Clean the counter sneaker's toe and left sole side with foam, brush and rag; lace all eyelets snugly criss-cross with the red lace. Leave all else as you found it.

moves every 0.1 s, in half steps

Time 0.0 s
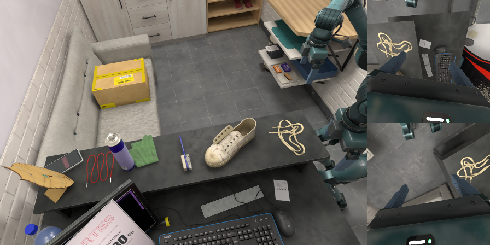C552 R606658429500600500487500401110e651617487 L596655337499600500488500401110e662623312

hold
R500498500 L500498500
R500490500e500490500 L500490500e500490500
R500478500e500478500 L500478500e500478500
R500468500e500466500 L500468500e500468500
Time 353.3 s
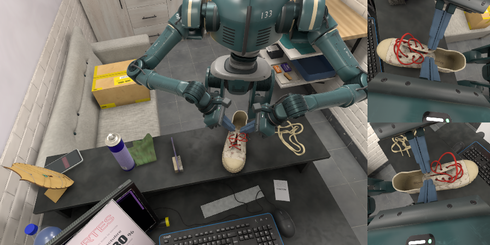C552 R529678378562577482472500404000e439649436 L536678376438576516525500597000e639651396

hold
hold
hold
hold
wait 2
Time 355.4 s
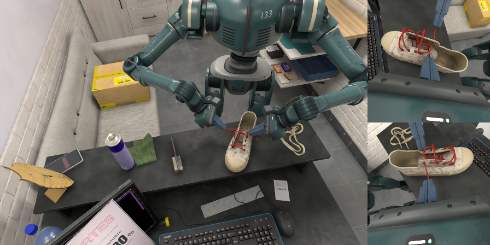C552 R520679380562577482472500404000e434648442 L545679373437576516524500597000e645650399

R459526511 L542530488
R459528511 L542528488
R458524510 L545524488
R455514512 L550516487
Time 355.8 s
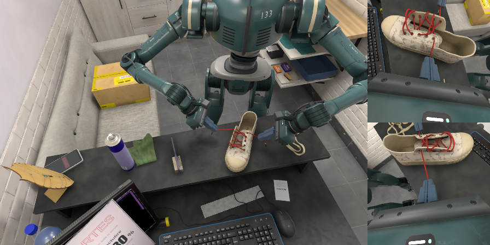C552 R514684383563576482473500404000e430648449 L553684371437576516525500597000e651650403

R446510513 L552510484
R440510512 L553508482
R435514511 L555514481
R447512508 L545512484
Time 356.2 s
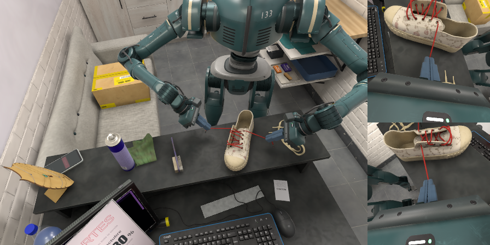C552 R507683385565573481473499404000e426647456 L560684370435574517525501597000e655649406

L530508487
hold
R468514503505502511500
hold
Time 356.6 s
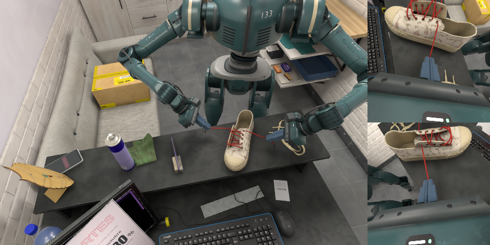C552 R507683385566573482474499404000e426646456 L560684370434573517526501597000e655649407

hold
hold
hold
R465512502
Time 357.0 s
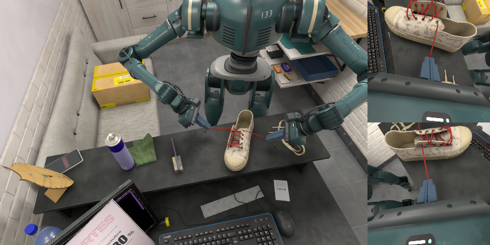C552 R507683385566573482474499404000e426647456 L560684370434573517526501597000e655649407

hold
hold
hold
hold
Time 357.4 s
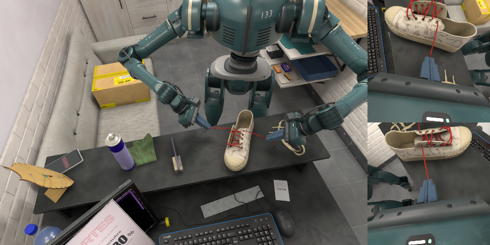C552 R507683385566573482474499404000e426646456 L560684370434573517526501597000e655649407

hold
hold
R480514499 L512512492
R494514495 L499512496
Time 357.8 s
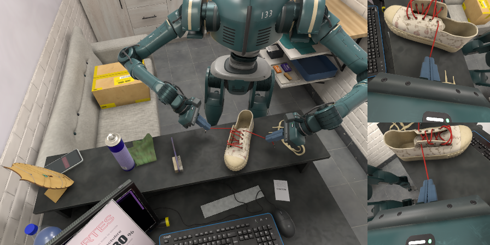C552 R507684385565574482473500404000e426647456 L559684370435574516525500597000e655650406

R504510492 L489508498
R514504493 L481502504
R514500495 L483498504
hold
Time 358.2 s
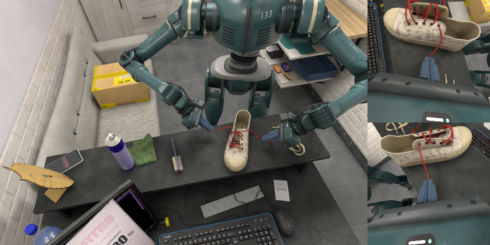C552 R509685384562576482473500404000e428648452 L556685370437576516524500597000e653650405

L498500501
hold
hold
hold
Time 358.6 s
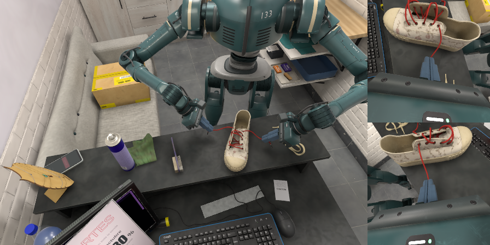C552 R509685384562577483473500404000e428648452 L556685370438577516524500597000e653650405

hold
hold
hold
hold
